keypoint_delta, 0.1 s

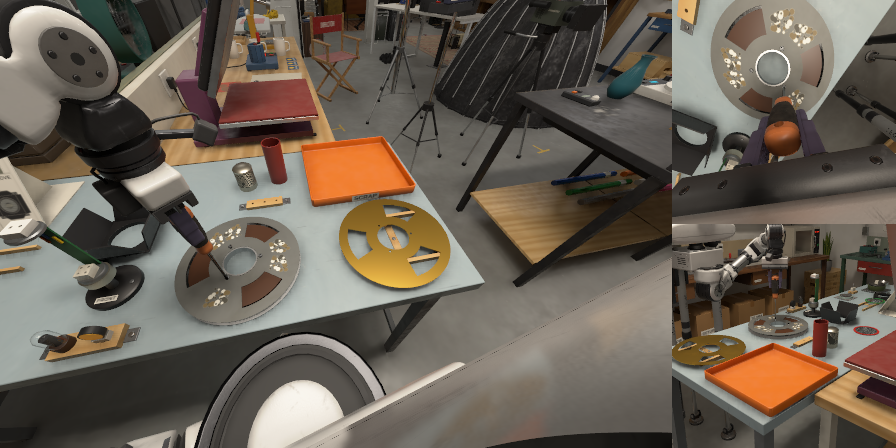R -231 270 219, -1 100 0, 79 1 -61, 31. Base. Camera 453, 0 76 65, 100 0 0

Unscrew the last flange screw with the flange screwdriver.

R500502499501500476502500527 B500500500
